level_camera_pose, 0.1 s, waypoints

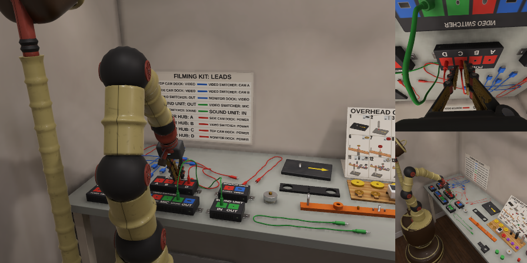R -98 597 1210, 12 90 42, -96 -1 29, 15. Base. Camera 1489, -1 33 94, 100 4 0
R475649552512590542404499529015 B500500500

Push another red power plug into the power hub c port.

R475649553512590542404499529021 B500501500
